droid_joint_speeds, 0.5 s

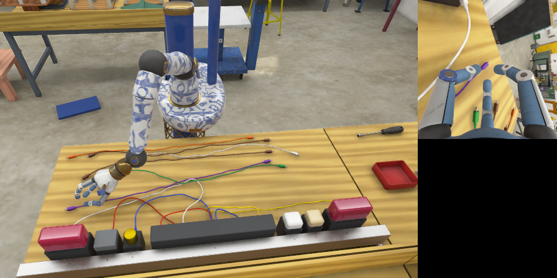R joints 21 52 -3 98 74 -41 27, 560 -399 69, 23 -81 -53, -76 -49 42, 28, tips 0 -22 147, 19 12 147, -19 11 146. Torso joints 526. Base. Camera 1170 -39 962, -69 10 -72, 12 99 2

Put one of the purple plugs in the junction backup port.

[0.03, 0.09, 0.02, -0.14, 0.22, 0.00, -0.14, 0.80, 0.000, 0.000, 0.000, 0.000, 0.000, 0.000, 0.000, 0.000, 0.000, 0.000, 0.000, 0.000, 0.000]
